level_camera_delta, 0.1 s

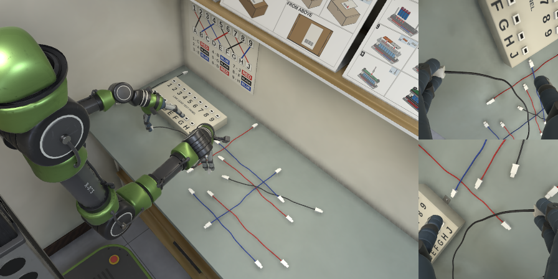R 2 1072 872, 16 94 30, -8 31 -95, 121, tips 0 -70 146, 12 68 147, -12 68 147. L -174 1072 1018, 31 94 15, 93 -33 15, 122, tips 0 70 145, 12 -69 147, -12 -69 147. Base. Camera 1218, 0 76 65, 100 0 0

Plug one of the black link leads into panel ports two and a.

R536484484517532505501t500500500i500501500m500501500 L537483512497483484501t500500500i500501500m500498499 B500500500
